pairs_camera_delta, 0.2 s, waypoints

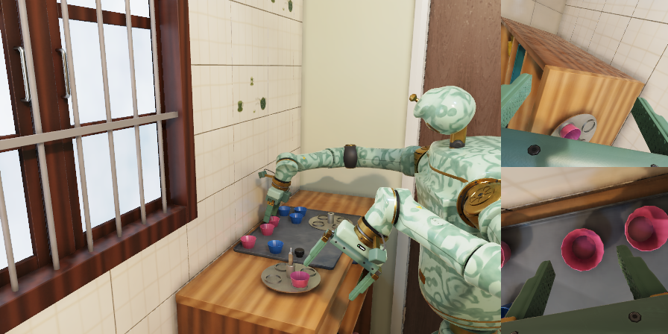R 74 181 1532, -26 90 34, 40 -22 89, 69. L 177 242 901, -53 77 34, -80 -59 9, 110. Base. Camera 609, -1 -97 -23

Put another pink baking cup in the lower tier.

R: position x=+0 y=+0 z=+0 rotation rx=+0.1 ry=+0.0 rz=+0.4 | L: position x=+0 y=+0 z=+0 | base forward=+0 left=+0 turn_left=+0.0
